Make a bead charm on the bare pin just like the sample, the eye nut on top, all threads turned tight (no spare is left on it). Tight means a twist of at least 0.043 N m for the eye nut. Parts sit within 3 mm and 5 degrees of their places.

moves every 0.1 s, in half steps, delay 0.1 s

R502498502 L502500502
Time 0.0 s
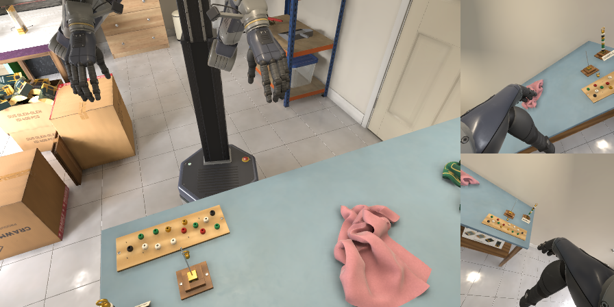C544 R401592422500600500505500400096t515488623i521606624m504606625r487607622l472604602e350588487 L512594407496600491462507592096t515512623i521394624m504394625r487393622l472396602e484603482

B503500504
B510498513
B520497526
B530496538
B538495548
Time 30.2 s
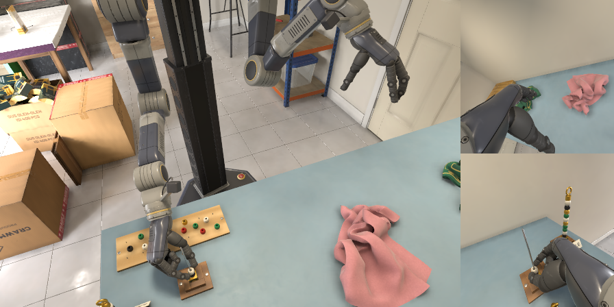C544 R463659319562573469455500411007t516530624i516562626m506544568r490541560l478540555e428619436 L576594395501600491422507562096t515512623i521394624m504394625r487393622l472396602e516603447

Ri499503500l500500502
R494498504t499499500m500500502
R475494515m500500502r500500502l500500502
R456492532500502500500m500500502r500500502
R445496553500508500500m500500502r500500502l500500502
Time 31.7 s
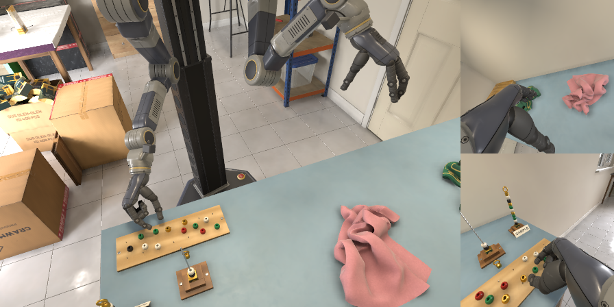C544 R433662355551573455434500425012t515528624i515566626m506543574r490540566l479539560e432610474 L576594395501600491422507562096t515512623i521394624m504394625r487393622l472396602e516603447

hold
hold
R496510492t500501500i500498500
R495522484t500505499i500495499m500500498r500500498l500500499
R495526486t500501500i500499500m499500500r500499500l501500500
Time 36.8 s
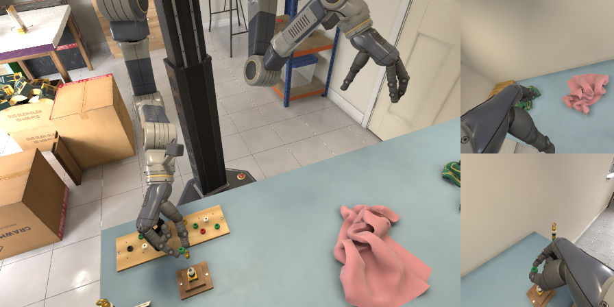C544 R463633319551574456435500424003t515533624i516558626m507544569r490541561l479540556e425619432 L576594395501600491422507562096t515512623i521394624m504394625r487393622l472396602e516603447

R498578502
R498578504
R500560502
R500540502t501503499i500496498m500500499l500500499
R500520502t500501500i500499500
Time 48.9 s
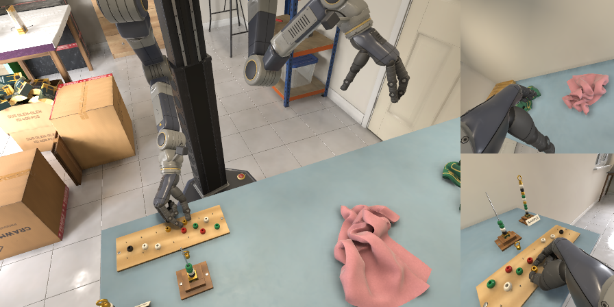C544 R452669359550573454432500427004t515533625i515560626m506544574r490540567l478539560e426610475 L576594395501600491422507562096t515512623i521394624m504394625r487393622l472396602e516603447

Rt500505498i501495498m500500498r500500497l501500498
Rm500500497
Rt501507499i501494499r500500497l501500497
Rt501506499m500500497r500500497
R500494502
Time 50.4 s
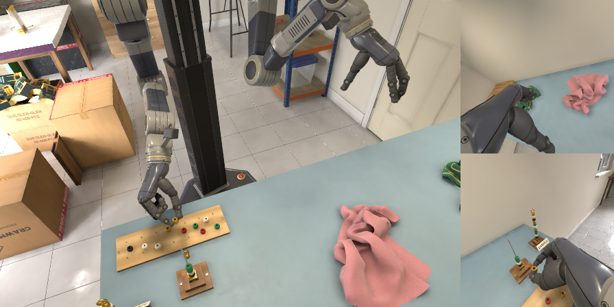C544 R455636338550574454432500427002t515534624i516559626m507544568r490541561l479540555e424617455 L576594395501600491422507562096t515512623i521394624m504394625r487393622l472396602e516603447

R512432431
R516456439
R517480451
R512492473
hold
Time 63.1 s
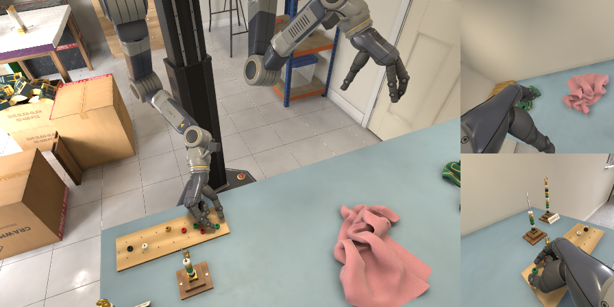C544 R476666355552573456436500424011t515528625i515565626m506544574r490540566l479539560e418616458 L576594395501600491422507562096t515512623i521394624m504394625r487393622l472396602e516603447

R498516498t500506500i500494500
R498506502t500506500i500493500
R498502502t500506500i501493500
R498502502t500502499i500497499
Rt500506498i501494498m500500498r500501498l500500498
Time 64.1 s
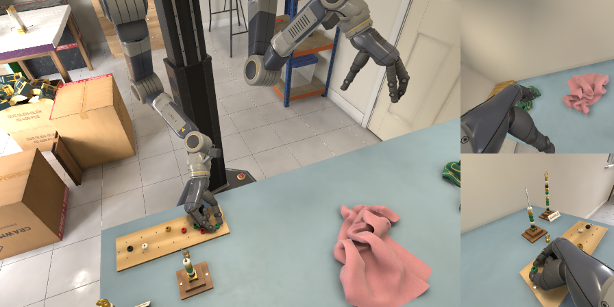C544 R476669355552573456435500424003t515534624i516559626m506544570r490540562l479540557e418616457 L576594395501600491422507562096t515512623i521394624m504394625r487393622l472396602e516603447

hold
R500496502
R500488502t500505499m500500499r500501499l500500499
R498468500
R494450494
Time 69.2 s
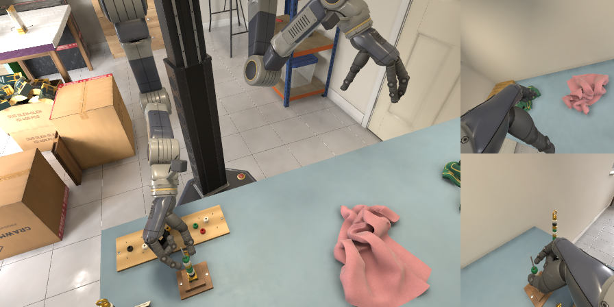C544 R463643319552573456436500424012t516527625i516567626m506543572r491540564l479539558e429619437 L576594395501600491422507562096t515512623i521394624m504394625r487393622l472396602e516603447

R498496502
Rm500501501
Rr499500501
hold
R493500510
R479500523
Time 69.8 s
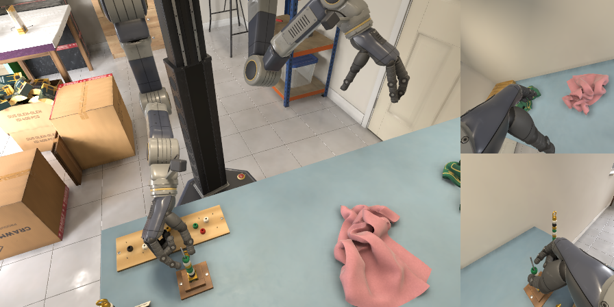C544 R462643320552573456436500424013t515527625i515566626m506544574r490540566l478539560e429619438 L576594395501600491422507562096t515512623i521394624m504394625r487393622l472396602e516603447

R464506538500496500500
R457518554500488500500
R458528564500482500500
R460536568500480500500
R462540570500478500500
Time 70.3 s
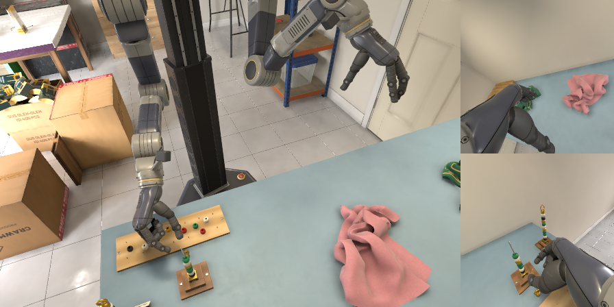C544 R452649334557573463445500416013t516527625i515566626m506544574r490540566l478539560e425617454 L576594395501600491422507562096t515512623i521394624m504394625r487393622l472396602e516603447

R462542570500478500500
R462542568500478500500
R464540568500478500500
R468534560500478500500
R473528547500478500500
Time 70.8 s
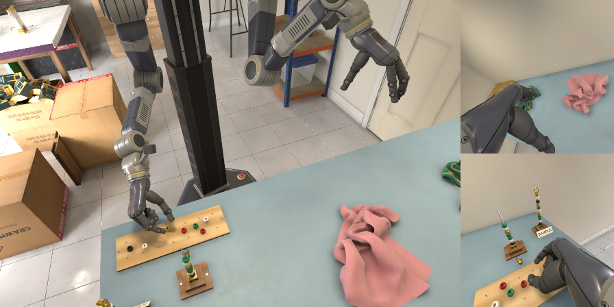C544 R443659351563573474461500408013t515527625i515566626m506544574r490540566l478539560e419613466 L576594395501600491422507562096t515512623i521394624m504394625r487393622l472396602e516603447

R482518529500484500500
R493506514500492500500
hold
hold
hold
R505510490t500502500i500498500
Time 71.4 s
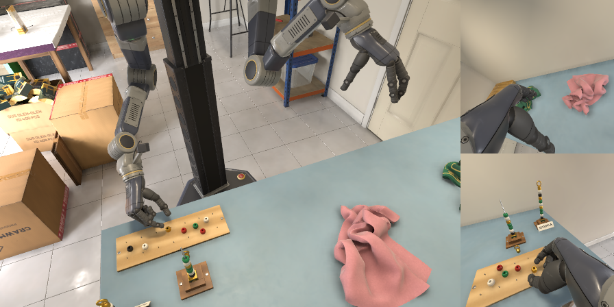C544 R440662357565573480470500405013t515527625i515566626m506544574r490540566l478539560e413611469 L576594395501600491422507562096t515512623i521394624m504394625r487393622l472396602e516603447

R507520480
R505524484
R502524492t499504500i500494500
R500516498t499505500i500493500
R498508502t499506500i500493500
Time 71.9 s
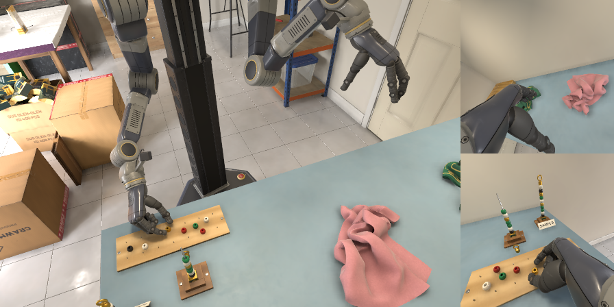C544 R441668353565573480470500404007t515530625i515562626m506544574r490540566l478539560e415613464 L576594395501600491422507562096t515512623i521394624m504394625r487393622l472396602e516603447

Rt500506500i501493500
R500502502t500503499i501495499
Rt500505498i501493497m500500498r500501498l501500498
Ri501494497m500500497r500500497
Rm500500497l501500497
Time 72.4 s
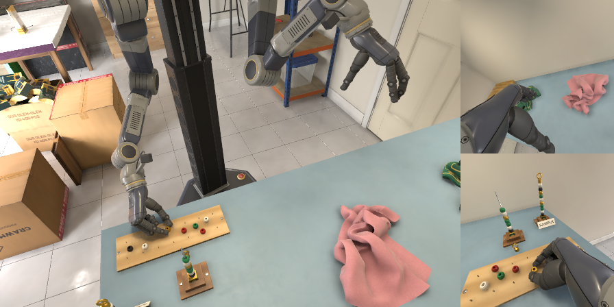C544 R441669353565573480470500405003t515532625i516558626m506544573r490540565l479539559e415613464 L576594395501600491422507562096t515512623i521394624m504394625r487393622l472396602e516603447

Ri501496499m500500497r500500497
hold
Rm500500498r500501498l500501498
hold
R500496502
R500488502
R500470500
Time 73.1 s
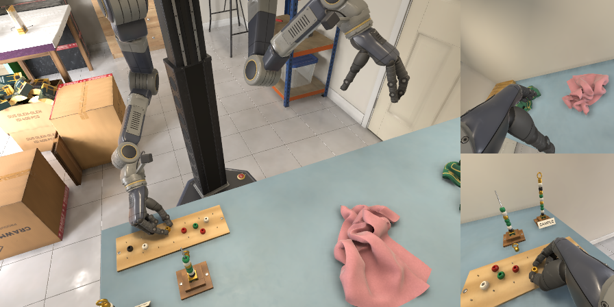C544 R441669353565573480470500405003t515533624i516558626m507544569r490541561l479540555e415613464 L576594395501600491422507562096t515512623i521394624m504394625r487393622l472396602e516603447

R504450496500502500500
R511430481500504500500
R518418465500506500500
R525416451500508500500
R529418442500508500500
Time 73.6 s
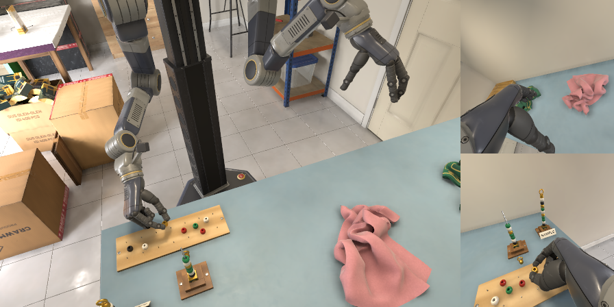C544 R444652347564574478467500406003t514533624i516558626m507544569r490541561l479540555e420615460 L576594395501600491422507562096t515512623i521394624m504394625r487393622l472396602e516603447

R530418438500508500500
R530418440498508500500
R532422440498508500500t502504499i500495498
R536434440500508500500
R535456448500508500500
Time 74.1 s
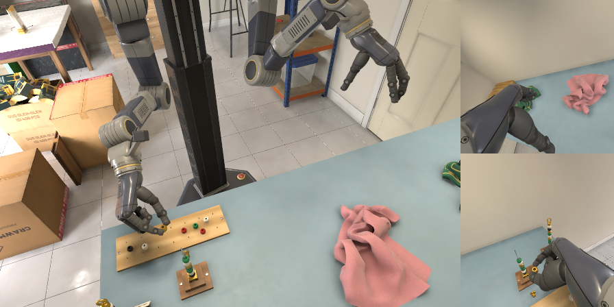C544 R452630329562573472460500409003t515533624i516558626m507544569r490541561l479540555e430619440 L576594395501600491422507562096t515512623i521394624m504394625r487393622l472396602e516603447

R532480460500508500500
R521492479
R506496496498502500500
hold
hold
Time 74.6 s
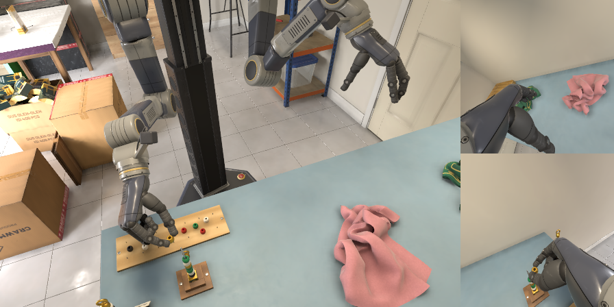C544 R458626322561573470455500411003t516532625i516558625m507544569r490541561l479540555e433619434 L576594395501600491422507562096t515512623i521394624m504394625r487393622l472396602e516603447

R512500495
R523500487
R523500487
R519502491
R512502497
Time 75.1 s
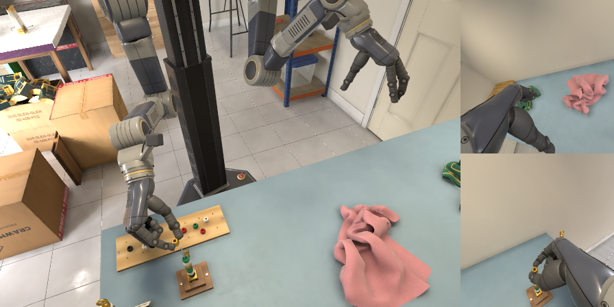C544 R462626319561573470455500411003t516532625i516558625m507544569r490541561l479540555e435618432 L576594395501600491422507562096t515512623i521394624m504394625r487393622l472396602e516603447

R504504500
R502506502
R500508502
R500508502
R500510502
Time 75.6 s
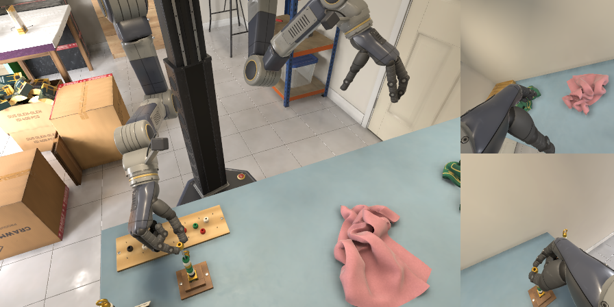C544 R463628319561573470455500411003t516532625i516558625m507544569r490541561l479540555e435619432 L576594395501600491422507562096t515512623i521394624m504394625r487393622l472396602e516603447

R500514502
R500520502
R500528502
R500536502
R500534504
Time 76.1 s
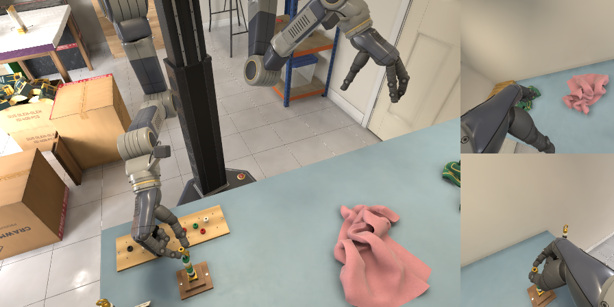C544 R463635318561573470455500411003t516532625i516558625m507544569r490541561l479540555e434619434 L576594395501600491422507562096t515512623i521394624m504394625r487393622l472396602e516603447

R500524504t500504499i501497499
R500512502t500501500i500499500
R500504502t500499500i500501500
R500500502t500498500i499502500
Rt500496500i499503500
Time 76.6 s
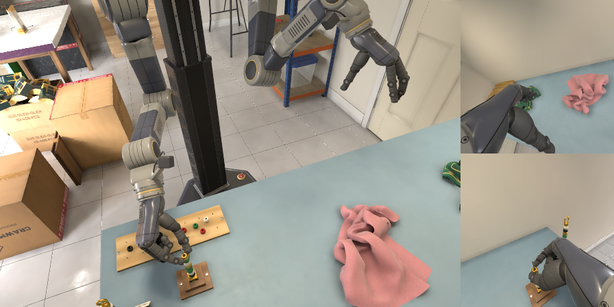C544 R463639319561573469455500411005t515531625i516559626m507544569r490541561l479540555e433619435 L576594395501600491422507562096t515512623i521394624m504394625r487393622l472396602e516603447

Rt500495500i499504500
Rt500496500i500506500m500500502r500500502l500500502
Rt500499500i500505500m500499503
Rm500499504r500499503
R490498507r500500502l500500502
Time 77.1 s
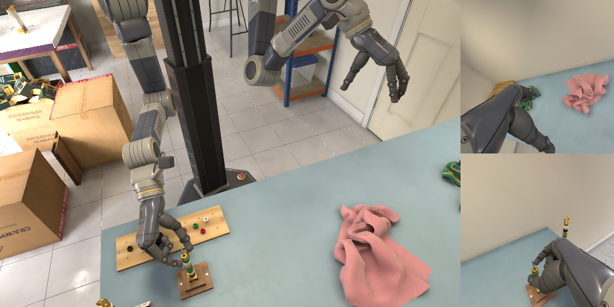C544 R463640319561573469455500411012t515527625i515565626m507544570r490541562l478540556e433619435 L576594395501600491422507562096t515512623i521394624m504394625r487393622l472396602e516603447

R471500516m500500502r500500502
R448508529500502500500r500500502
R432522538500508500500
R423536544500514500500l501499501
R421542546500518498500
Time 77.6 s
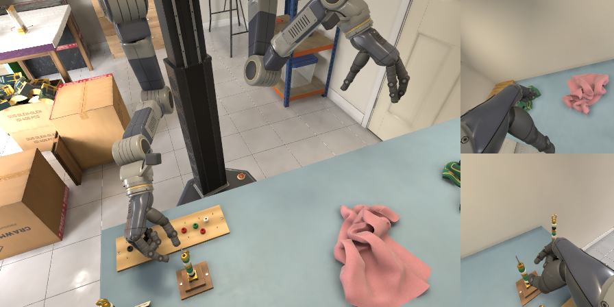C544 R451643325559573467452500413012t515527625i515566626m507543573r490540566l478540558e428619445 L576594395501600491422507562096t515512623i521394624m504394625r487393622l472396602e516603447

R421546548500518498500
R423546546498518500500
R423546546498518500500
R423546546500518500500
R431542542500518500500
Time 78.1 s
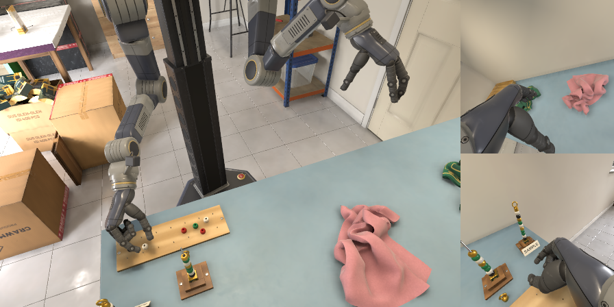C544 R429656337553573457437500422012t515527625i515566626m507543573r490540566l479539559e422616459 L576594395501600491422507562096t515512623i521394624m504394625r487393622l472396602e516603447

R444534535500518498500
R463524524500514498500
R483510511500508500500
hold
hold
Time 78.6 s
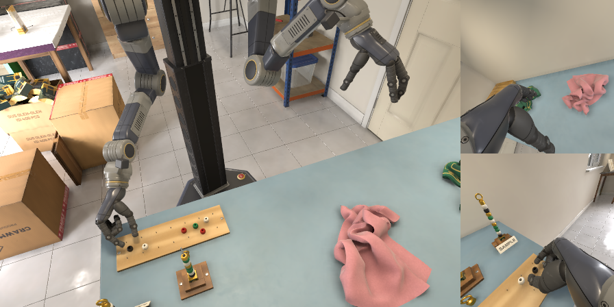C544 R418663343548572451428500430012t515527625i515566626m507543574r490540566l479539559e421614464 L576594395501600491422507562096t515512623i521394624m504394625r487393622l472396602e516603447

hold
R496510492t500501500i500498500
R495520484
R497524486
R498524494t500505500i500495500
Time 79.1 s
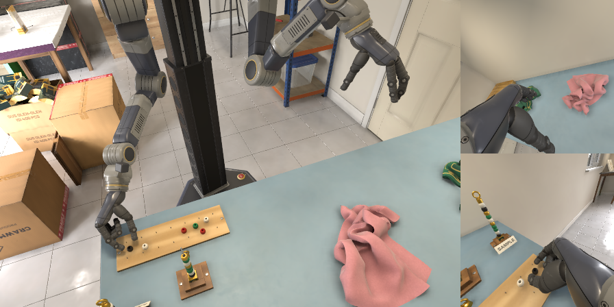C544 R417666340548572451428500430011t515528625i516565626m507543574r490540566l479539559e422616460 L576594395501600491422507562096t515512623i521394624m504394625r487393622l472396602e516603447

R498516500t499506500i500494500
R500506502i500494500
Rt500506500i501493500
R500502504t500502499i500497499
R500502502t500505498i501494498m500500499r500501498l500500499
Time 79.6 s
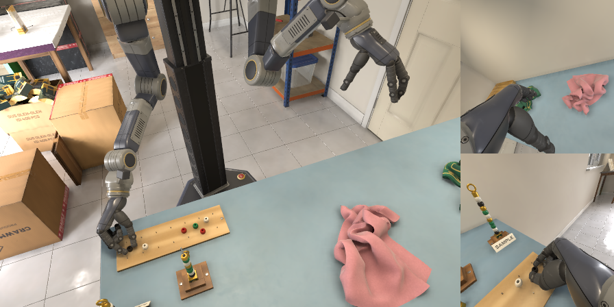C544 R417669340548572451428500430003t515533625i516559627m507543574r490540566l479539559e422616460 L576594395501600491422507562096t515512623i521394624m504394625r487393622l472396602e516603447

Rm500500497r500500497l500500498
Ri501495498l500500497
Rm500500497r500500497
hold
Rm500500498r500501498l500501498
hold
R500494502
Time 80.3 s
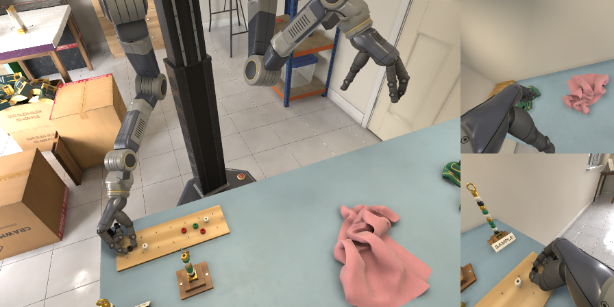C544 R417669340548572451428500430003t515533624i516559625m507543569r490541561l478540555e422616459 L576594395501600491422507562096t515512623i521394624m504394625r487393622l472396602e516603447

R500486502
R502470502
R506454500
R520438493
R541428486500498500500
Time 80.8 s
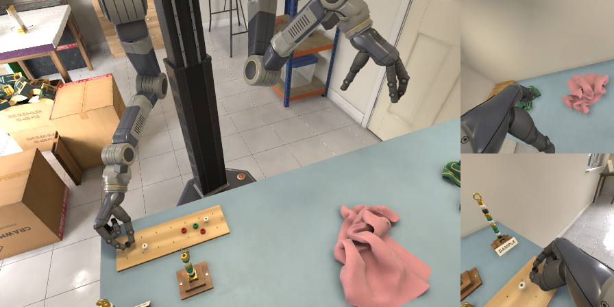C544 R419660339548572451428500430002t514533624i516559625m507543569r490541561l478540555e423616461 L576594395501600491422507562096t515512623i521394624m504394625r487393622l472396602e516603447

R555428481500496500500
R566430476
R570432474498498500500
R569432476498496500500t502505499i500496499
R569432478
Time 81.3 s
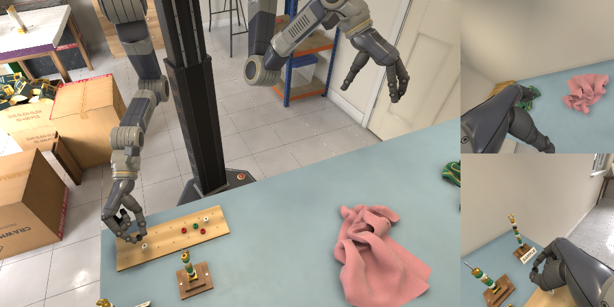C544 R435642333549572451430500429002t514533624i516559625m507543569r490541561l478540555e425617456 L576594395501600491422507562096t515512623i521394624m504394625r487393622l472396602e516603447

R569434476500498500500
R572440474500496500500
R570450474
R560468475
R545486479500498500500
